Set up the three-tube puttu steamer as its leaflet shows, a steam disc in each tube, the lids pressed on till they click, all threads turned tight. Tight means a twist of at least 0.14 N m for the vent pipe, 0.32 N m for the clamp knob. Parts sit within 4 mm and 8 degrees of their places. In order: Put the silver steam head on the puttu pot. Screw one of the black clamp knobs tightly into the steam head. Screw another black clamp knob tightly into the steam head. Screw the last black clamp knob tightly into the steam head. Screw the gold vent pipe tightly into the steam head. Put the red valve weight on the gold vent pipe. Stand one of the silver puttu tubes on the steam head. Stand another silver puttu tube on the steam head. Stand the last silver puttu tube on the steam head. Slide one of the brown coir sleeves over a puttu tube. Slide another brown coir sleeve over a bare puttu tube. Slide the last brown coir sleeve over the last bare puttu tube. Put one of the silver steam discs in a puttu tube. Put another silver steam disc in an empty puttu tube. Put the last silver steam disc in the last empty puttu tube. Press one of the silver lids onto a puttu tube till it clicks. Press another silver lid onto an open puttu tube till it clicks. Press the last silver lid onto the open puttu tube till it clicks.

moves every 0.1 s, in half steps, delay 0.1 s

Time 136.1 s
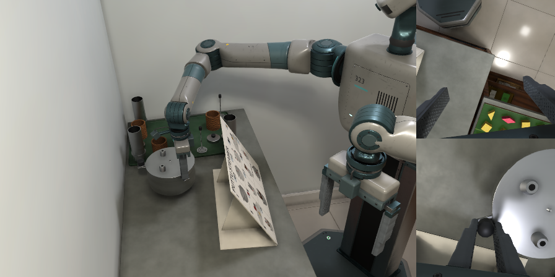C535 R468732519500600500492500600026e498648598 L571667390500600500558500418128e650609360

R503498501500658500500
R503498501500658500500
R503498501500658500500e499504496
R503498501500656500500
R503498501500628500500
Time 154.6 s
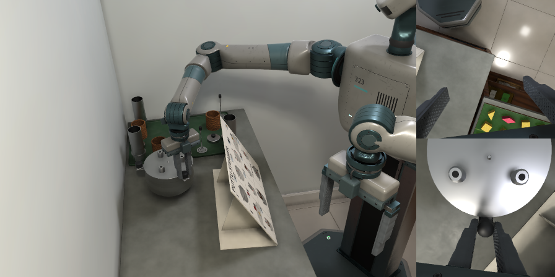C535 R468733519500600500586500552026e498650598 L571666390500600500558500418128e650610360

R504498501500540500500
R504498501500530500500
hold
hold
hold
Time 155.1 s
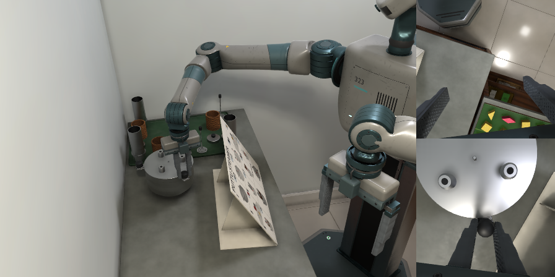C535 R468733519500600500594500534026e498651598 L571666390500600500558500418128e650610360

hold
R503498501500504500512
hold
hold
hold
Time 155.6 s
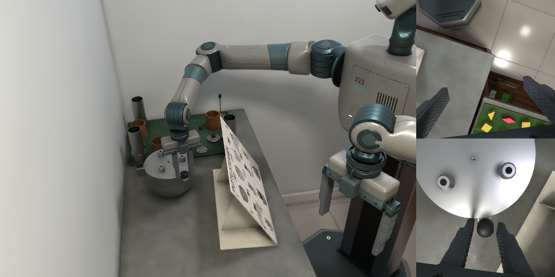C535 R468733519500600500594500533038e498651598 L571666390500600500558500418128e650610360

R502494499
R503472501e497482497
R504446505500496500500e499472504
R514422531498486501500
R525414559498474501500
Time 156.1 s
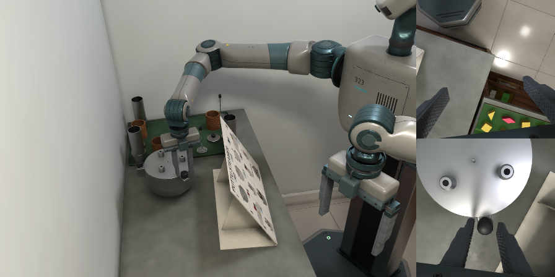C535 R468729520500600500594500533038e498649598 L571667390500600500558500418128e650610360

R538432595500466500500
R545458620500460500500
R550486635502460499500
R551502639499460498500
R553512638501460497500
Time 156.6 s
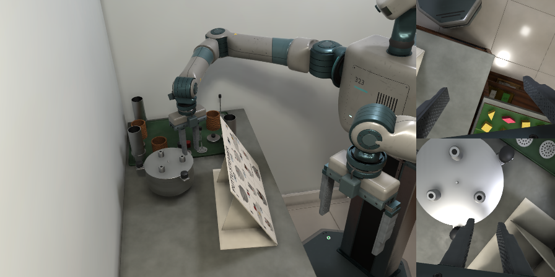C535 R475719540499600500584501554038e507644616 L571666390500600500558500418128e650610360

R553516638501460497500
R553516638502458499500
R554516640500458500500
R556516640500458500500
R554516640500460500500
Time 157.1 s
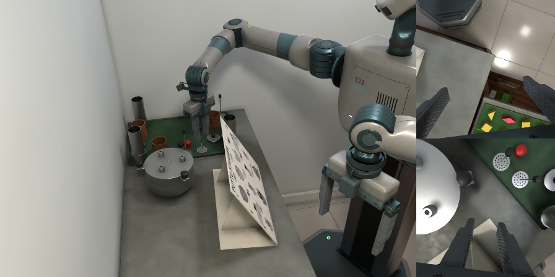C535 R485722567500600499565500576038e525643638 L571666390500600500558500418128e650610360

R553516638502460499500
R553516638502460499500
R553518638500460500500e618484564
R553518638500460500500e620484557
R553518638500460500500e620484551
